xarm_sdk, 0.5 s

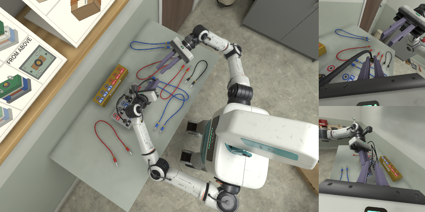R 458 -286 267, 59 71 -38, 76 -64 0, 22. L 475 -247 187, -19 -82 -54, -84 -15 52, 13. Base. Camera 372 87 1085, 6 -22 -97, -97 -23 0
right.set_servo_cartesian([458.2, -286.4, 266.9, -179.6, -67.5, 49.5])
right.set_gripper_position(147)
left.set_servo_cartesian([474.9, -246.6, 186.8, 136.0, -41.8, -47.3])
left.set_gripper_position(89)
base.move(0.0, 0.0, 0.0)

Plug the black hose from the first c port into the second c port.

right.set_servo_cartesian([446.4, -301.8, 270.1, -179.9, -55.1, 49.7])
left.set_servo_cartesian([474.9, -246.6, 187.0, 136.0, -41.8, -47.3])
left.set_gripper_position(2)
